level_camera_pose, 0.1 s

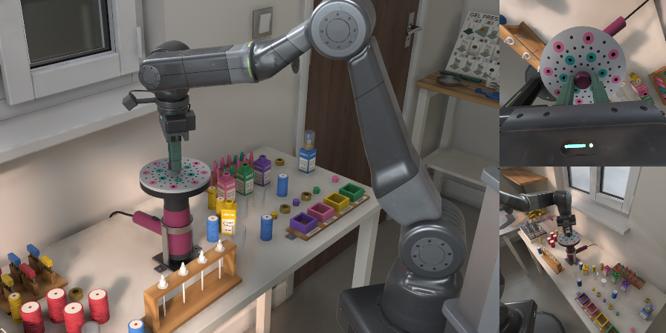R -150 571 1121, 0 100 0, -27 0 96, 27. Base. Camera 831, 1 46 89, 100 -2 0
R463643530500600500473500596027 B500500500

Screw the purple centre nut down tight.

R463643530500600500473500596042
